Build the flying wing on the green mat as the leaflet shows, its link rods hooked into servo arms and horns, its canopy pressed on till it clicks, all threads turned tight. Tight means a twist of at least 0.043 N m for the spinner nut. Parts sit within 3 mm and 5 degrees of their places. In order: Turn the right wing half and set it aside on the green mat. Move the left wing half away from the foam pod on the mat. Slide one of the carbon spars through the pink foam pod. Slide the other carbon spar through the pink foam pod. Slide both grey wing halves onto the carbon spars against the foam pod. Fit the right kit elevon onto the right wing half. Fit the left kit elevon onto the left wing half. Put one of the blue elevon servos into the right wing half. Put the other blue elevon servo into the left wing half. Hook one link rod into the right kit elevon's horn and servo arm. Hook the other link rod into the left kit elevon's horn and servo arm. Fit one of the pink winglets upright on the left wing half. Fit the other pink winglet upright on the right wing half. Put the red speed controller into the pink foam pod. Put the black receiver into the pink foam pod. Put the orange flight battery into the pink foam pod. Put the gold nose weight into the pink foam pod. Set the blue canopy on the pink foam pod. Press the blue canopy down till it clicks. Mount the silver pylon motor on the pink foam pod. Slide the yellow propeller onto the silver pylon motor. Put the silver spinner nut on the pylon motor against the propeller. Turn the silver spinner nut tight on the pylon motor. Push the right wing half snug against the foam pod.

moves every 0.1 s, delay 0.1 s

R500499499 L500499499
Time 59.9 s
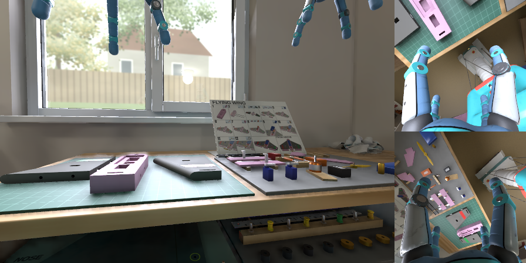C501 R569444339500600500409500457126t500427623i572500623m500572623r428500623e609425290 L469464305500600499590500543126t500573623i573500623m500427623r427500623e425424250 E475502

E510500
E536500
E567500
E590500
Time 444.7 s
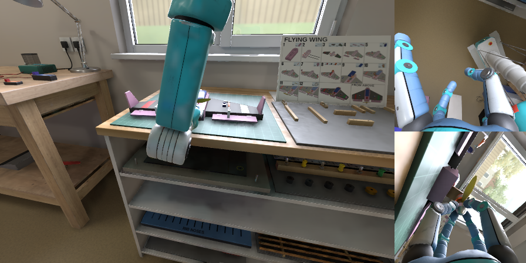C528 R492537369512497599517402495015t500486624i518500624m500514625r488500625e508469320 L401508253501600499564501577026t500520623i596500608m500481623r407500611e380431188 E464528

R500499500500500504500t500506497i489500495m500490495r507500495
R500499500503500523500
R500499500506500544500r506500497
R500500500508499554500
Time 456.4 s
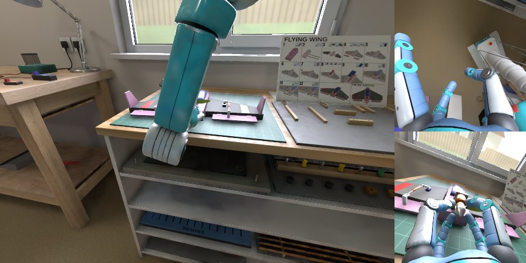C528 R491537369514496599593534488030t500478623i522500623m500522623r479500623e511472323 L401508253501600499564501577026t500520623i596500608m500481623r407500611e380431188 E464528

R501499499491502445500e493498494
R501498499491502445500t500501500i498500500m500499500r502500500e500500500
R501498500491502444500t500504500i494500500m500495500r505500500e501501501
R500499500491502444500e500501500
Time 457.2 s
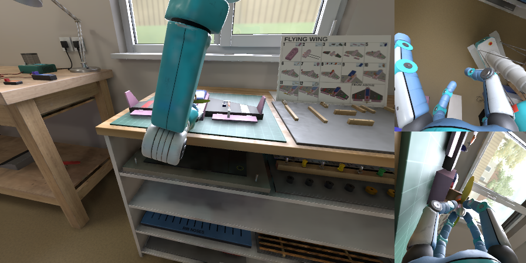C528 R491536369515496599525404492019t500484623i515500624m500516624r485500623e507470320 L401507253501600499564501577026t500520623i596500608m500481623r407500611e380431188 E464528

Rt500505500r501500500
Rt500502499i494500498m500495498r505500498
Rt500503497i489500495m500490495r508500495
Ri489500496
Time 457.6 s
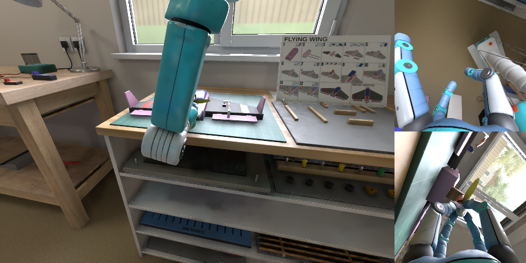C528 R491537369515496599517402493016t500487624i515500624m500517624r486500624e507470320 L401507253501600499564501577026t500520623i596500608m500481623r407500611e380431188 E464528

Ri491500496m500491496r508500496
R500498500500500501500
R500499500503499517500
R500499499507498539500
R501499499508498552500
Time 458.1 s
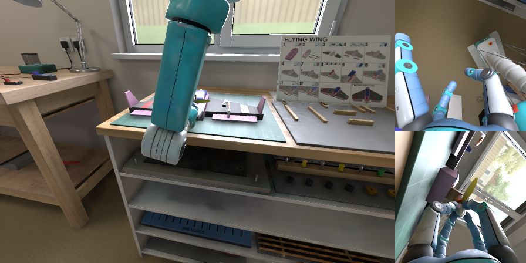C528 R491536369515496599527404492015t500487622i514500624m500515623r486500623e508471320 L401507253501600499564500577026t500520623i596500608m500481623r407500611e380431188 E464528

R501498500509498555500
R500498500509499556500
R500498499509498556500t500504499i490501496m500490496r509501496
R500498500509498556500t500505498i489501495m500489495r510501495e513510508
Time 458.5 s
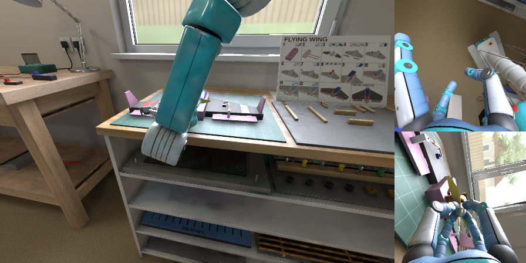C528 R491536369515496599588454485015t500487622i514500624m500515623r486500623e515474326 L401507253501600499564501577026t500520623i596500608m500481623r407500611e380431188 E464528

R501498500509498556500i489501495r510501495e505505503
R500499499510499556500i489501495r510501495e501502500
R500499499509499556500i489501495r510501495e501500500
R500499499509498556500t500504498i490501495m500490495r509501496e500500500
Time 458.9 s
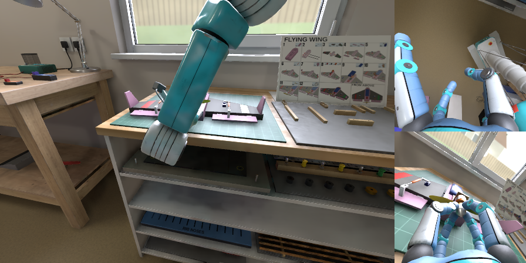C528 R491536369515496599592536488015t500487622i514500624m500515623r487500623e518476328 L401507253501600499564500577026t500520623i596500608m500481623r407500611e380431188 E464528

R501498500509498556500t500503499i491501496m500492496r507501497e501501501
R501498500509498556500i490501496m500491496r508501497
R500498500509498555500i491501496r508501496
R501499499507499539500t500502499i496501498m500496498r504501498
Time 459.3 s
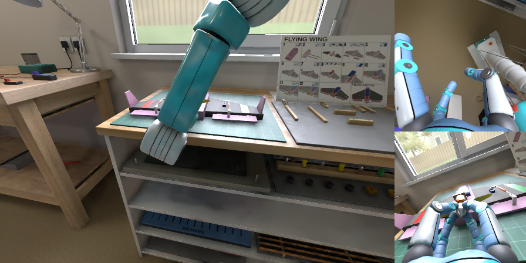C528 R491536369515496599535594499015t500487623i514500624m500515623r486500623e520477329 L401507253501600499564501577026t500520623i596500608m500481623r407500611e380431188 E464528

R501499500503500517500t500500499i501500500m500501500r500500499e503503501
Rt500498500i502500500m500502500r498500500
Rt500497500i503500500m500503500r497500500
Rt500497500r497500500
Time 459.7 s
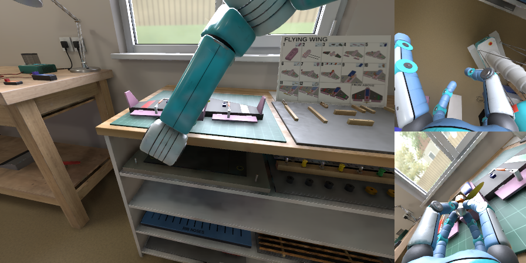C528 R491536369515496599500600504018t500486623i516500624m500517624r485500623e523479330 L401507253501600499564500577026t500520623i596500608m500481623r407500611e380431188 E464528

R500498499m500501500
Ri502500500r498500500
Rt500498500i502500499m500501500r498500500
R501499499498500484500t500496500i504500499m500503500r496500500
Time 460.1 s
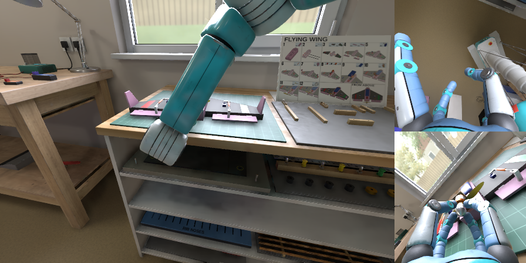C528 R491536369515496599500600504022t500483623i518500624m500518623r482500623e523479330 L401507253501600499564501577026t500520623i596500608m500481623r407500611e380431188 E464528

R501500499494501461500
R500499498491502448500
R500499499491502445500
R501499499491502444500
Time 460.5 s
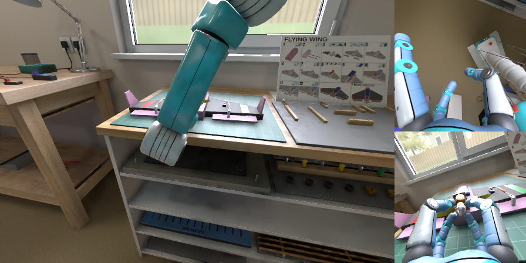C528 R491536369515496599555583495028t500479623i521500623m500521623r479500623e518476328 L401507253501600499564501577026t500520623i596500608m500481623r407500611e380431188 E464528

R501499499491502444500
R501498499491502444500
R501498499491502445500
R500499499490502445500
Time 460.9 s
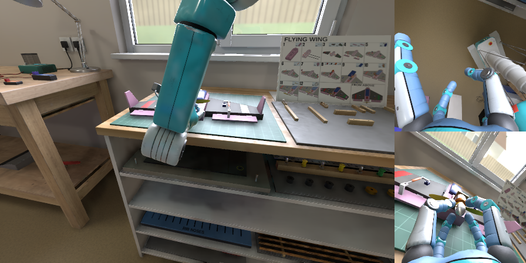C528 R491536369515495599598514486029t500479623i522500623m500521623r479500623e511472323 L401507253501600499564501577026t500520623i596500608m500481623r407500611e380431188 E464528

R500499499490502444500t500501500i499500500m500498500r502500500e492496493
R500498499491502444500t500504500i495500500m500494500r505500500e499500499
R501499500491502445500r505500500e501502501
R501499500491502445500t500504501i495500500m500494500r505500500e501502501
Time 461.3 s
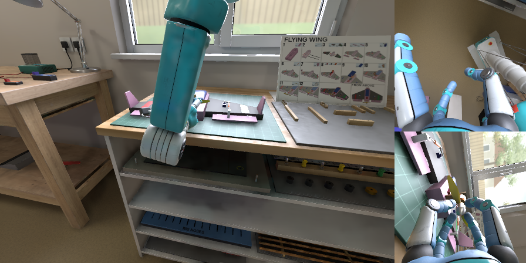C528 R491536369515496599575435486024t500481623i520500623m500518624r481500623e507470319 L401508253501600499564501577026t500520623i596500608m500481623r407500611e380431188 E464528

R501498499491501445500t500504501i495500500m500494500r506500500e500500500
R501498499493501460500t500505500i495500500m500494499r506500500
R500499499497501483500t500506500i495500500m500499499r506500500e500501500
Rt500501499i498500499m500497498r502500499
